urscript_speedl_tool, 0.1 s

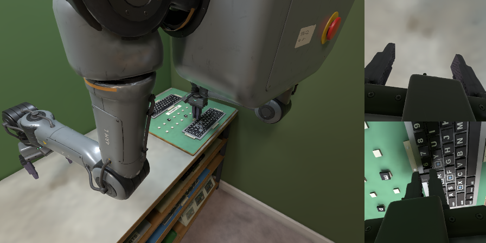R 78 551 819, -1 100 0, 79 1 -61, 15. L -452 502 430, 0 100 0, 76 0 65, 94. Base. Camera 606, 0 58 81, 100 0 0

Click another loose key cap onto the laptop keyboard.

speedl(in_tool([0.022, 0.067, 0.017, 0.01, -0.01, -0.07]), a=5) # right
rq_move(234) # right
speedl(in_tool([0.000, 0.000, 0.000, 0.00, 0.00, 0.00]), a=5) # left
rq_move(0) # left
set_base([0.000, 0.000, 0.00])
